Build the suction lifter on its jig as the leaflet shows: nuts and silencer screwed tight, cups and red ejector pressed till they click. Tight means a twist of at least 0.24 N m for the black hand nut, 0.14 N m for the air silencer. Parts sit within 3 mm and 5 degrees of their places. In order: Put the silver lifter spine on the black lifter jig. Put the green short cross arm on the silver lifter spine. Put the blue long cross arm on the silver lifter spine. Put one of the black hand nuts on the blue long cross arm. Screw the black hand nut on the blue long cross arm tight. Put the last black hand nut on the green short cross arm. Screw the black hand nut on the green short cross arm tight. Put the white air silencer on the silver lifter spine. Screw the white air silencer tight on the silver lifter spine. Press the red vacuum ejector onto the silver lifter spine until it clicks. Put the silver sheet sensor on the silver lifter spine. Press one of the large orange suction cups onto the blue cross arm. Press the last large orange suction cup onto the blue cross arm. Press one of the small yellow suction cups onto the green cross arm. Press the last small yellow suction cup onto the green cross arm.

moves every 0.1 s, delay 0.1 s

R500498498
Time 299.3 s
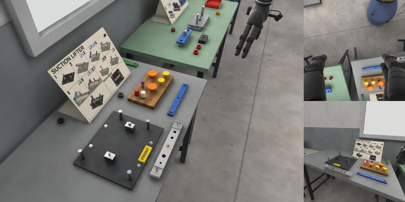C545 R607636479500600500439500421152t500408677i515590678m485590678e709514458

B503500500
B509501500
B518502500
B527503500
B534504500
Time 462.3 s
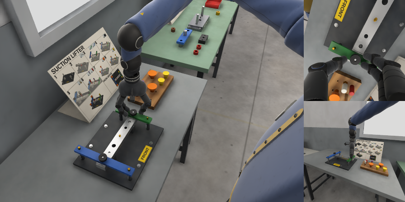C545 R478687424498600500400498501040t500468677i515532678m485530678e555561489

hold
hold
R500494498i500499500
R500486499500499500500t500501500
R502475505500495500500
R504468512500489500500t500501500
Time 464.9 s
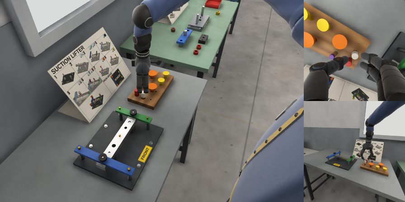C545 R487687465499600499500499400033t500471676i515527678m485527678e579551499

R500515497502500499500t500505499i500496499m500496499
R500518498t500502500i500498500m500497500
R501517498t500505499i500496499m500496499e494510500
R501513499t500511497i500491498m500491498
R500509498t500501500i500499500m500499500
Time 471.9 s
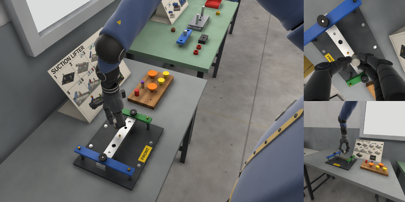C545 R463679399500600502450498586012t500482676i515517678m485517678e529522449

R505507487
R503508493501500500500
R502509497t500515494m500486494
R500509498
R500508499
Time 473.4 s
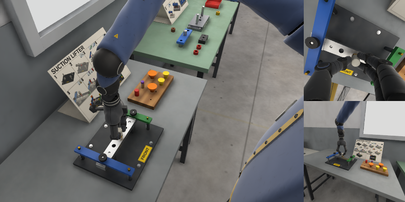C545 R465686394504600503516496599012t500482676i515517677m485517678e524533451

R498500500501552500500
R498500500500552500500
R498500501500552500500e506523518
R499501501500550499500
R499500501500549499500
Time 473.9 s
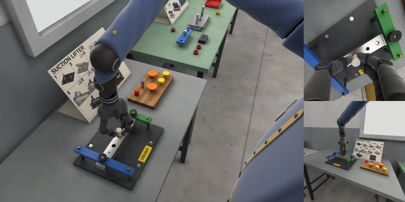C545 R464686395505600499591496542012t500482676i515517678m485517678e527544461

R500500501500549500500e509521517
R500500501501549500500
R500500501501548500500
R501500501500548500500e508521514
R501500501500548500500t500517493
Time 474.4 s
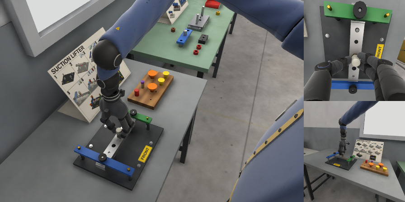C545 R464686395503600496592496460012t500483676i515517678m485517678e531555469

R501500501500547500500e508517512
R502500500500546500500
R502500500500547499500
R502500500500547499500e505515508
R502500499500548500500
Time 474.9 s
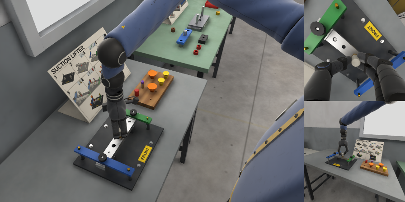C545 R465686396498600495526496404012t500483676i515517678m485517678e535564475

R502500499501548500500e501513503
R502500498500547500500
R502500498500546500500e500512502
R502500498500545499500
R501501498501546499500
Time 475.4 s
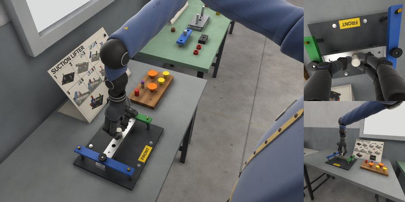C545 R465686396494600498434495425012t500482676i515517678m485517678e535570477

R501500497501546500500e496510498
R501500497500544500500t500510496i500490496m500490496e495501495
R501501497500541500500t500502499i500498499m500498499e495496495
R500500498500532499500t500499500i500501500m500501500
R500499499499516499500t500498500i500502500m500502500
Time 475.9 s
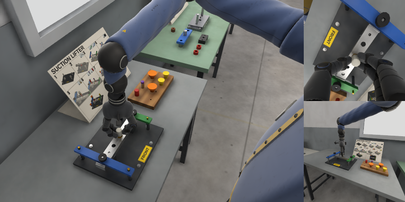C545 R466686395495600503400495499013t500482676i515517678m485517678e532572474

R500498499499504499500t500497500i500503500m500503500
R501497499499500498500t500494500i500507500m500507500
R500497499499493498500t500493500i500507500m500507500
R500498500499475499500t500495500i500506500m500505500
R500498500499460500500i500502500m500502500
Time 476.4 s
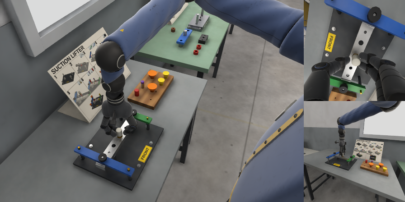C545 R466686395498600501401498512024t500477676i515523678m485523678e532572474

R500498500500454500500e503489502
R499499500500453500500t500500501
R499499500500454500500e500489498
R499499500500454501500
R499498500500454501500e501489499
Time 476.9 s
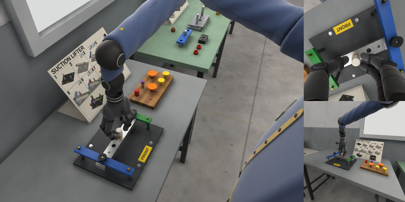C545 R465686396499600499427499432031t500473677i515526678m485526678e533567474

R499499500500454500500
R498499499500455500500e498487495
R498499499500454500500
R499498498500453500500
R499498498500453500500e497487494
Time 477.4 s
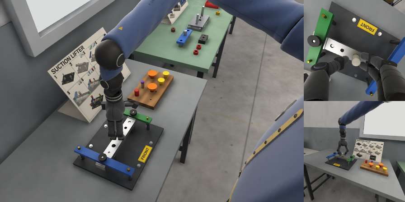C545 R465686396500600499506499400030t500473677i515526678m485526678e532559471

R499499498500452500500
R498499498500452501500e496484491
R499499497500453501500
R500499496500452500500
R500499497500452500500e496487491
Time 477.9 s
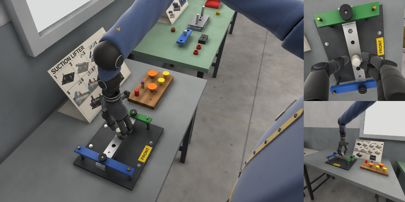C545 R464686396501600499578499437030t500473677i515526678m485526678e530551466

R499499497500452500500
R500498497500452500500e496483488
R501499496499451500500
R501498497499451501500
R501499498500451501500e496483487
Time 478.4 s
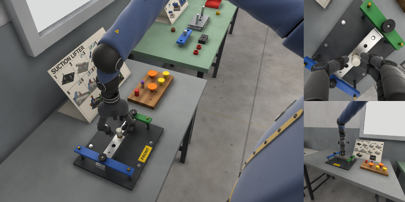C545 R464685395502600500594498534030t500473677i515526678m485526678e527542460

R501499498500451500500
R501499497500450500500
R501498498500450501500e498483487
R502498499500451500500t500503500i500498500m500498500
R502498499500450500500t500504499
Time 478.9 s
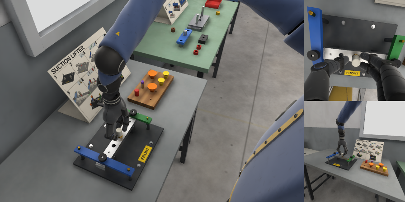C545 R464686394501600501526498596030t500473677i515526678m485526678e526531452

R502499499499450500500t500502500i500499500m500499500e499485487
R502499500499450500500t500503499i500498500m500498500
R502499500500451500500t500508498i500495499m500494499
R502499500500457501500t500505500i500493500m500493500
R501499499500476501500t500500501i500496501m500496501
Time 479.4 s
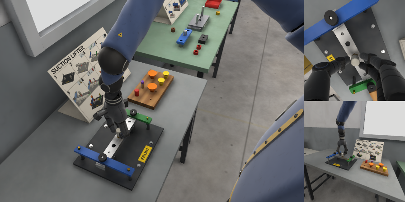C545 R465686394500600501443499582024t500477676i515524678m485524678e525522444

R500498500500493500500t500497501i500497501m500496501
Ri500495500m500502500
Rt500508497i500495498m500495498
R501500498500500500500t500518493i500489495m500489495
R501499498t500518493i500489495m500487495
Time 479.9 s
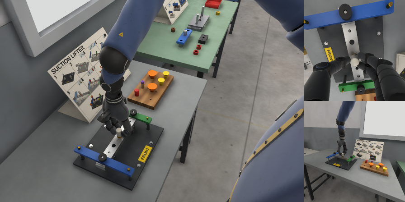C545 R465685395499600501421499561017t500478676i515517678m485518678e525520442

R500498498500503500500i500488495
R500499498500512500500e499504502
R500498498500523500500t500516493i500487495m500488495
R499498498501536500500t500515494m500488496
R499499498501546500500t500518493i500486495m500486495
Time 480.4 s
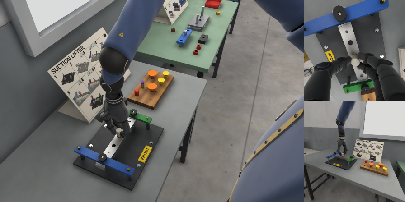C545 R465686394499600501434499575013t500481676i515517677m485516677e525521444

R499499498500549500500t500520491i500484494m500485494
R499498499500550500500t500522490i500483493m500483493e501518515
R499499499500549500500
R498499499500550499500
R499498499500550499500t500521490i500484493m500484493e502520514
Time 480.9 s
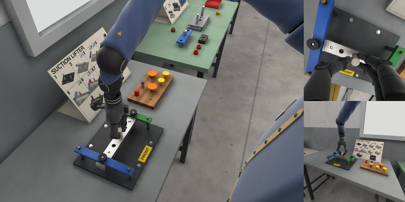C545 R465686394500600501519499598012t500482676i515516677m485516677e526531452

R499498500501550500500
R499499500501550500500
R499498500500549500500e503519513
R500498500500550500500
R500499500501549500500
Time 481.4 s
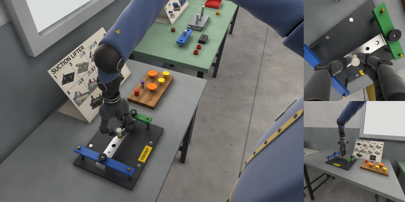C545 R464686395501600500592499540012t500482676i515516677m485516677e528541460

R500498500500548499500e503518511
R500498500500548499500
R501499500501548500500
R501498500501547500500e504516510
R501498499500547500500
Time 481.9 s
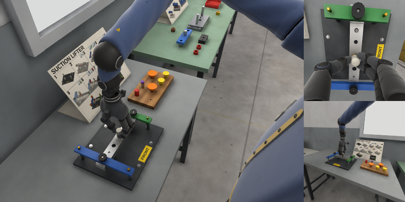C545 R464686395501600499587499450012t500482676i515516677m485516677e530551467

R501499499500548500500
R501499499500548499500e503516508
R501498499500547499500
R501498498501548500500
R501498498501547500500e502513505
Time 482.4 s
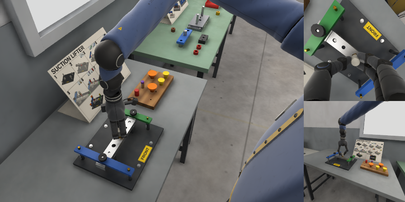C545 R465686396500600498513498401012t500482676i515516677m485516677e532559471

R501498498500547500500
R501498498500547500500
R501498498500546500500e501512503
R500498498500546499500
R500498498500545499500
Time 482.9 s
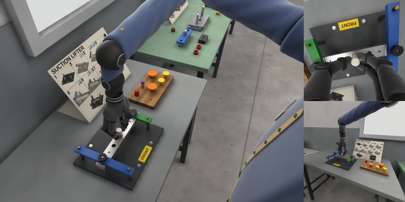C545 R465686396498600499430498429012t500482676i515516677m485516677e533567474

R500498497500546500500t500519492i500485494m500485494e501512503
R500499498501543500500t500509497i500493498m500493498e498500498
R500499498501538500500t500499500i500501500m500501500
R500499498500526500500t500498500i500502500m500502500e500502500
Rt500498500i500503500m500503500
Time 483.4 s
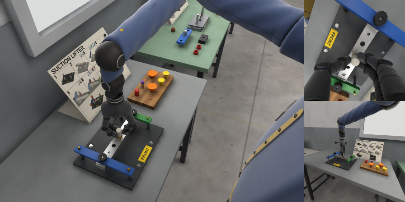C545 R465686395499600501400499496013t500481676i515517678m485516677e532570474

R500499499t500497500i500504500m500504500
R500499499500499500500t500495500i500507500m500506500
R500499499500486500500t500494500
R501499499500467500500t500497500m500504500
R501499499500456500500t500499500
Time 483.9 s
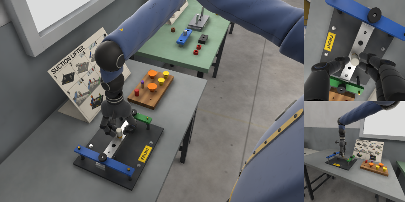C545 R465686395499600500400499503027t500474676i515524678m485523677e532570474

R500498500500454500500e501489499
R499498500500454501500
R499499499500454501500e501488499
R499499499500454500500
R499498500500454500500
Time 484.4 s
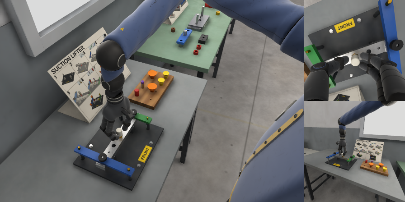C545 R465686395498600499433498426030t500473676i515525678m485525677e533564473

R499499499500453500500e498489495
R500499499500452500500
R499498498500452501500e497484492
R499499498500453501500
R499498498500453500500
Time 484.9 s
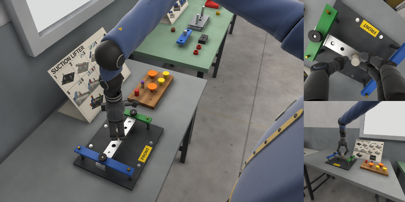C545 R465686396500600498517498402030t500473676i515525678m485525677e531555469

R500499498500453500500e496486491
R499499498500452500500
R500499498500453500500
R500498498500453501500e496485489
R500498497500452501500
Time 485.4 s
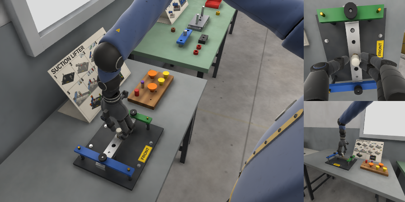C545 R464686395502600499589498453030t500473676i515525678m485525677e529547464

R500499497500452500500
R500499498500452500500e496484488
R500499498500451500500
R501498497500451500500
R502499497499451500500e497484487
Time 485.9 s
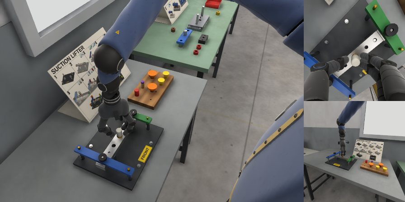C545 R464686395501600501594498535030t500473676i515525678m485525677e526537456

R501498498499450500500
R501498498500450501500
R501499498500450501500e498484485
R502499499500450500500m500501500
R502498499500450500500t500506498i500496499m500497499
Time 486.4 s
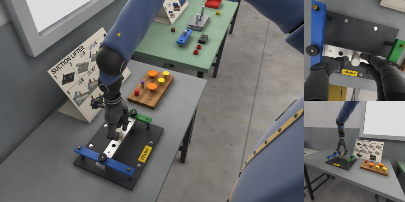C545 R465686394500600502515498599030t500473676i515525678m485525677e525527448

R501499499499451500500t500501500i500501500m500501500e498485485
R501499499499451500500t500506498i500495499m500495499
R501498499500451500500t500501501i500498501m500499501
R501499499500465500500t500508501i500490501m500491501
R501499499500487500500t500502500i500499500m500499500
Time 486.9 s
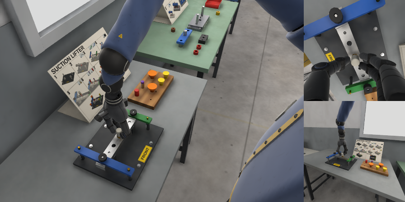C545 R465686394499600501428499569022t500478675i515522677m485522677e524518438

R501499499500498500500t500511496i500492497m500492497
Rt500518491i500487494m500487494
Rt500521490i500484493m500484494
Rt500522490i500484494m500485495
hold
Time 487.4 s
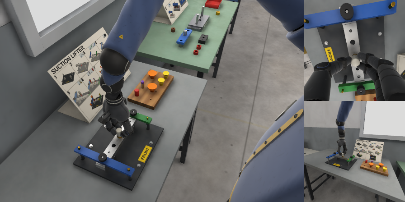C545 R465686394499600501420499560013t500482675i515517677m485517676e524517438

R500498499500507500500
R499498499500517500500
R499498499500530500500
R499498499500542500500e501514514
R499498499500548500500
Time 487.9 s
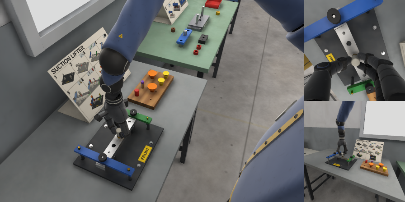C545 R465686394500600501445499584012t500482675i515517677m485517677e524520441

R499498499501549500500
R499498499501550500500
R499498499500550500500e501518515
R499498500500549500500
R499498500500549499500
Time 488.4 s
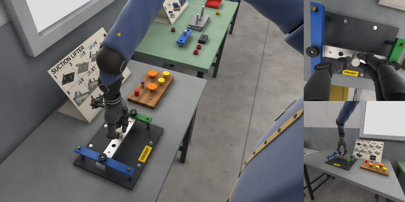C545 R464686394501600501537499593012t500482675i515517677m485517677e525528449

R499498500500550499500
R500498500501550500500e503519515
R500498500501549500500
R500498500501549500500e503518513
R501498500500550500500
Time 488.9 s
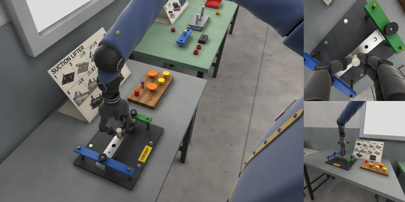C545 R464686395501600500597499523012t500482675i515516677m485517677e527539458

R501498500500549500500e504519513
R501498500500549499500
R501498499500548499500
R501498499501547500500e503517510
R501498499501547500500
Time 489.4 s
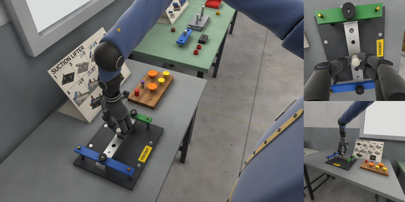C545 R464686396501600498576498435012t500483675i515517677m485517677e530549466

R501498498500548499500e503515508
R501498498500548500500
R501498498501547500500
R501498498500547499500e502516506
R501498498500547500500
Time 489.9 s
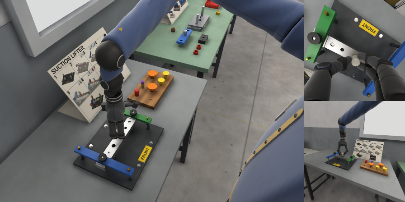C545 R465686396500600498495498400012t500483675i515517677m485517677e532558470

R501498498501547500500
R501498498500548500500e501514504
R500498498500548500500
R500498498500547499500
R500498498500547499500e500512502
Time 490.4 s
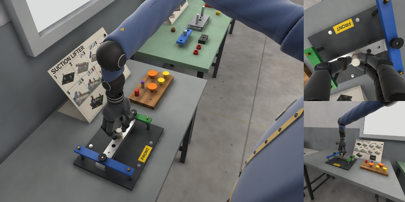C545 R465686395498600499423498436012t500483675i515517677m485517677e533565473

R500498498501545500500t500511496i500492497m500492497e499498499
R499498498501540500500t500500499i500499500m500499500e496478492
R499499498500529500500t500499500i500502500m500502500e496473490
R500499499500513500500t500498500i500503500m500503500
Rt500498500i500505500m500504500
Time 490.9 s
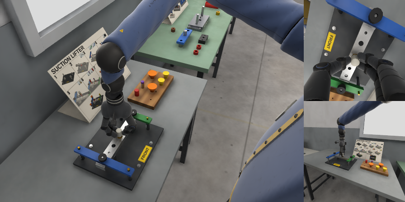C545 R465686395498600501400498510016t500480676i515518677m485518677e531561471

Rt500496500i500506500m500506500
R500499499500489500500t500494501i500506501m500505501
R500498499500469500500t500496501e501491499
R500498499500457500500
R501499499500456500500t500499500m500501500e499488495
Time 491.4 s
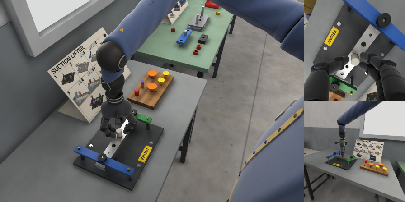C545 R465686395498600500402498480028t500474676i515525678m485524678e531558470

R500499500500458500500m500501500
R499498500500457500500e502498502
R500499499500455500500
R499500499500453500500
R499499499500453500500e498486493
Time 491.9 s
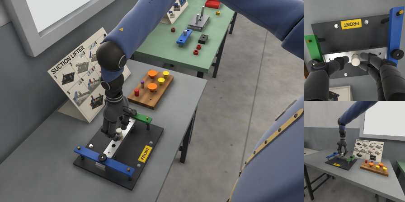C545 R465686396499600499451499413030t500473676i515525678m485525678e531553469

R499498499500453501500
R499498498500454501500e498487493
R499499499500454500500t500501500i500498500m500499500
R499499499500453500500t500502500e496484489
R499499498500453500500t500501500i500499500
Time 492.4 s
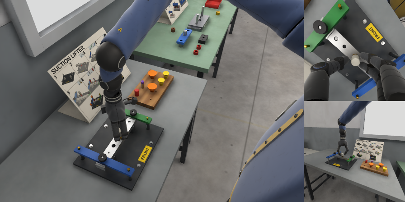C545 R464686396500600498539498408029t500474676i515525678m485525678e530545464

R499498497500452500500t500503499i500497499m500498499
R500499498500451500500t500508497i500493498m500493498e496483487
R500498498500458501500t500506500i500495500m500494500
R500498498500477501500m500492501
R500499499500493500500t500495501i500498501m500502501
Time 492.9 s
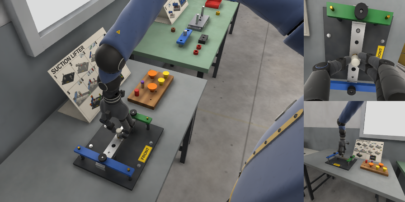C545 R464686395501600500594499467017t500480676i515519677m485520677e527535456

Ri500496500m500504500
Rt500502500i500499500m500498500
R500499498t500513496i500493497m500489497
Rt500522492i500487494m500482494
Rt500523490i500483493m500480492
